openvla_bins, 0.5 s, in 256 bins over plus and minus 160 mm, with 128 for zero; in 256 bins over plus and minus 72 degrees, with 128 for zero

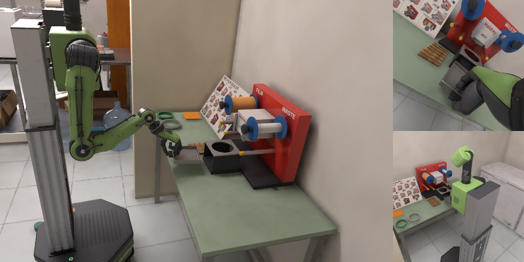R -118 103 1336, -3 91 42, 98 -5 19, 17, tips 16 30 124, 23 62 125, 6 62 125, -10 43 55. Base. Camera 775, 8 -89 -44

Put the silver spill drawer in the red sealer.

136 137 130 131 132 127 6 128 128 128 128 128 128 128 128 128 128 128 128 128 128 128
